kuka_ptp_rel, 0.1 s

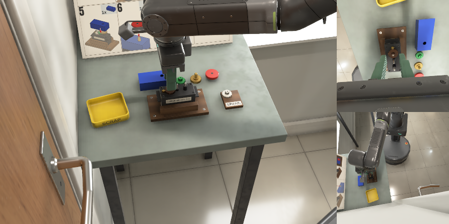R joints 6 55 46 0 79 -22, 721 -138 94, 0 0 -100, 27 -96 0, 26. Torso joints 371. Camera 633 517 739, 9 -65 -75, -99 -12 -2

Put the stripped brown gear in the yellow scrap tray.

PTP_REL {A1 0.00, A2 -0.03, A3 0.21, A4 0.00, A5 -0.18, A6 0.00}
